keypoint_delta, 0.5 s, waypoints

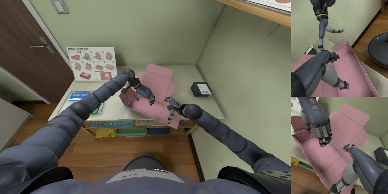R 139 569 322, -32 95 -1, 0 1 100, 96, tips 15 -35 108, 21 128 108, 4 129 109, -12 129 105, -31 124 85. L -5 559 394, -1 100 0, -94 -1 35, 88, tips 15 5 124, 21 -98 126, 4 -98 125, -12 -99 121, -28 -98 106. Base. Head 0 52. Camera 1450, 0 79 62, 100 0 0

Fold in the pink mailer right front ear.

R543512483434488546508483534t500500499i501500500m500500500r500500500l500500500 L501500500504500498495499502t500500500i500500500m500500500r500500500l500499499 B500500500 E500500
